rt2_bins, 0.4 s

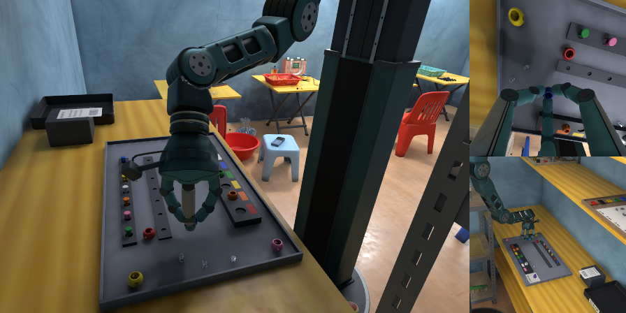R 496 150 53, 0 0 -100, -47 -88 0, 15, tips 0 -14 152, 14 8 152, -15 8 152. Base. Camera 671 536 394, -50 -74 -46, -84 54 5

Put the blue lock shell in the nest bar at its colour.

0 90 80 134 128 127 94 255 128 130 127 126 126 127 130 126 126 128 128 128
